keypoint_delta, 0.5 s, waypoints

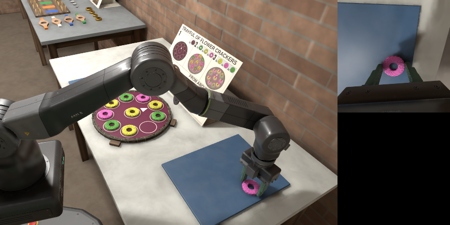R 301 714 519, 0 100 0, 58 0 -81, 57. Base. Camera 739, 3 63 77, 100 -4 0

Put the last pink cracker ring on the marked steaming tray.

R452437537502501497497501504 B500500500
